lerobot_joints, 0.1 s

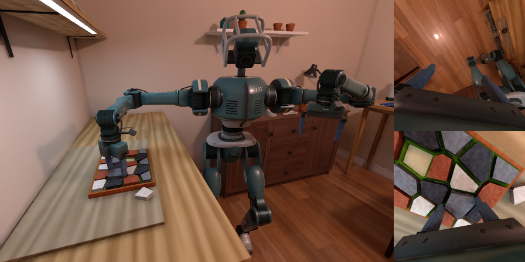R joints 87 95 -89 95 -90 88 35, 344 -558 59, 0 0 -100, 57 82 0, 72. L joints 96 57 -73 122 -74 107 38, 357 223 186, -1 0 -100, -50 -87 0, 110. Torso joints 351. Base. Camera 1005 -291 462, -93 6 -36, 7 100 -1
{"right_j1.pos": 87.4, "right_j2.pos": 94.9, "right_j3.pos": -89.3, "right_j4.pos": 95.3, "right_j5.pos": -89.9, "right_j6.pos": 88.1, "right_j7.pos": 35.1, "right_grip.pos": 65, "left_j1.pos": 96.2, "left_j2.pos": 57.3, "left_j3.pos": -73.0, "left_j4.pos": 122.1, "left_j5.pos": -74.3, "left_j6.pos": 107.0, "left_j7.pos": 38.0, "left_grip.pos": 100, "t1.pos": 351.4, "forward.pos": 0.0, "left.pos": 0.0, "turn_left.pos": 0.0}

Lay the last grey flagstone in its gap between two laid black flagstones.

{"right_j1.pos": 86.9, "right_j2.pos": 94.9, "right_j3.pos": -89.7, "right_j4.pos": 95.3, "right_j5.pos": -89.9, "right_j6.pos": 87.1, "right_j7.pos": 35.4, "right_grip.pos": 58, "left_j1.pos": 96.2, "left_j2.pos": 57.4, "left_j3.pos": -73.0, "left_j4.pos": 122.1, "left_j5.pos": -74.3, "left_j6.pos": 107.0, "left_j7.pos": 38.0, "left_grip.pos": 100, "t1.pos": 351.5, "forward.pos": 0.1, "left.pos": -0.1, "turn_left.pos": 0.0}
